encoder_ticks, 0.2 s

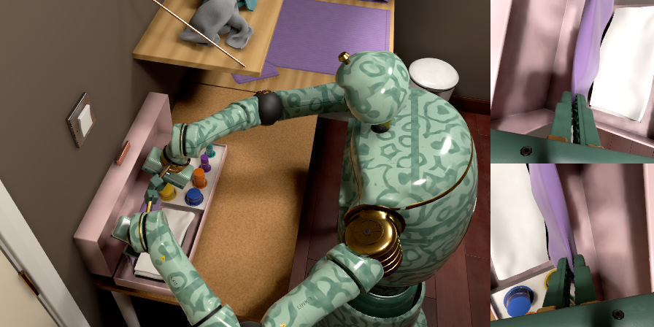R joints 96 -13 -62 59 79 -113 6, 646 114 152, 46 9 -88, 89 1 46, 7. L joints 82 51 -50 96 105 -95 -29, 644 268 150, 45 -32 -84, -88 0 -47, 5. Torso joints 191. Base. Camera 275 775 1113, 13 -63 -76, -98 -22 2
3137,1896,1341,2720,2952,763,2119,7,2984,2633,1483,3139,3239,970,1715,5,191,0,0,2048

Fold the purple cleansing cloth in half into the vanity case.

3132,1896,1338,2722,2948,768,2119,7,2979,2634,1484,3140,3235,975,1713,6,191,0,0,2048
